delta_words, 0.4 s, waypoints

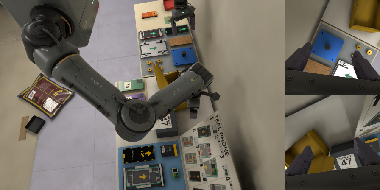R 120 885 453, 8 99 7, -10 7 -99, 94. L 121 845 899, 12 94 -32, -94 0 -35, 94. Base. Camera 1868, -11 85 51, 99 13 0

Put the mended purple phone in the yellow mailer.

R left 148 up 6 away 8 ccw 1 tipright 1 close 6 L right 0 B500501500
